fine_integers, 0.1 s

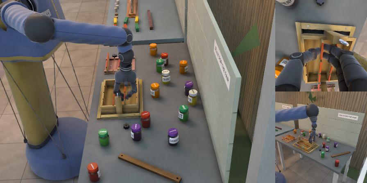R 675 -305 89, -13 5 -99, -96 -27 11, 0, tips 0 -11 176, 15 12 177, -15 12 177. Base. Camera 1214 -1734 1185, -25 78 -58, 96 27 -6
67498,-30468,8851,24663,-18710,-1973,0,0,-1051,17561,1517,1208,17719,-1517,1188,17749,0,0,0

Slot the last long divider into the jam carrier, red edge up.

67536,-30493,8566,24665,-18713,-1974,0,0,462,16851,1517,-154,17157,-1517,-498,16952,-13,7,0
